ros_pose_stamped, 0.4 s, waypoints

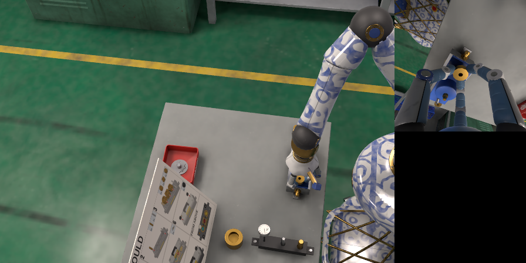R 380 45 73, 0 -1 -100, 100 3 0, 23, tips 0 -20 147, 18 11 147, -15 9 146. Base. Camera 417 793 1558, 17 -50 -85, -98 -19 -9
pose: {position: {x: 0.3796, y: 0.0449, z: 0.0733}, orientation: {x: 0.697, y: 0.717, z: -0.004, w: 0.001}}
gripper: {position: 0.0234}
thumb: {thumb_x: 0.0000, thumb_y: -0.0197, thumb_z: 0.1467}
index: {index_x: 0.0184, index_y: 0.0112, index_z: 0.1469}
middle: {middle_x: -0.0151, middle_y: 0.0095, middle_z: 0.1461}
base: {forward: 0.0000, left: 0.0000, turn_left: 0.000}

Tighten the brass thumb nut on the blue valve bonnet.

pose: {position: {x: 0.3777, y: 0.0448, z: 0.0720}, orientation: {x: 0.937, y: 0.348, z: -0.004, w: 0.003}}
gripper: {position: 0.0091}
thumb: {thumb_x: 0.0000, thumb_y: -0.0099, thumb_z: 0.1417}
index: {index_x: 0.0046, index_y: 0.0046, index_z: 0.1410}
middle: {middle_x: -0.0080, middle_y: 0.0023, middle_z: 0.1421}
base: {forward: 0.0000, left: 0.0003, turn_left: 0.000}
